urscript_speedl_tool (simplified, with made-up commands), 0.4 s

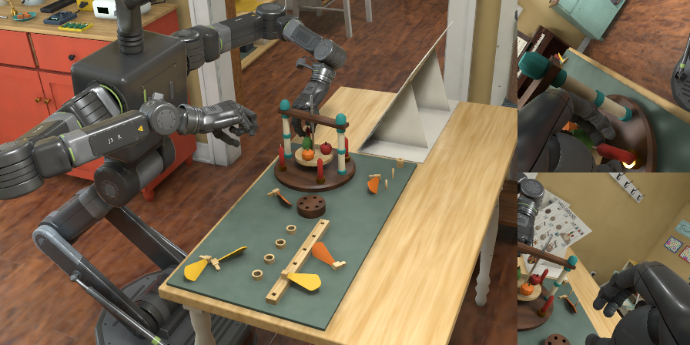R -95 696 1322, 42 86 30, 79 -51 35, 26, tips 15 26 125, 23 68 125, 6 67 125, -10 40 66, -22 39 59. L 66 866 1646, 4 98 -19, 72 10 68, 22, tips 15 -27 124, 24 -65 126, 6 -64 125, -10 -41 60, -22 -40 54. Base. Camera 955, -4 52 86, 100 8 0

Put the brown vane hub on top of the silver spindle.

right: speedl(in_tool([-0.019, 0.021, 0.103, 0.13, -0.02, -0.05]), a=5)
right: rq_move(50)
right: set_thumb([0.000, -0.056, 0.000])
right: set_index([0.001, 0.056, 0.000])
right: set_middle([0.000, 0.055, 0.000])
right: set_ring([0.000, 0.000, 0.000])
right: set_little([0.000, 0.000, 0.000])
left: speedl(in_tool([0.005, 0.024, -0.137, 0.05, -0.05, -0.17]), a=5)
left: rq_move(200)
left: set_thumb([0.000, -0.001, 0.003])
left: set_index([0.000, 0.004, 0.000])
left: set_middle([0.000, 0.000, 0.000])
left: set_ring([0.000, 0.000, 0.003])
left: set_little([-0.002, -0.001, 0.003])
set_base([0.000, 0.000, 0.000])
